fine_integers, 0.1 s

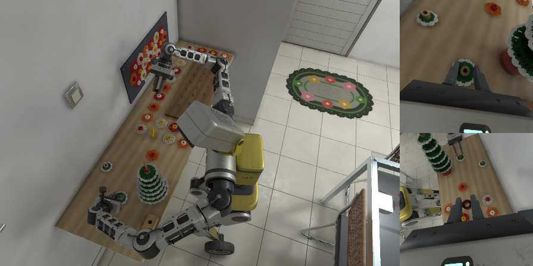R 379 -340 313, 24 66 -71, 94 -34 0, 20. L 523 123 42, -12 -70 -70, -98 18 0, 33. Base. Camera 130 576 1288, 1 -57 -82, -100 -7 3
37882,-33996,31319,-20928,-14703,-8700,2030,52321,12265,4229,15763,-18857,6573,3271,0,0,0

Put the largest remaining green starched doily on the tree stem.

37880,-34000,31316,-20945,-14695,-8696,1751,52284,12129,3229,15777,-18856,6594,2971,6,1,-2
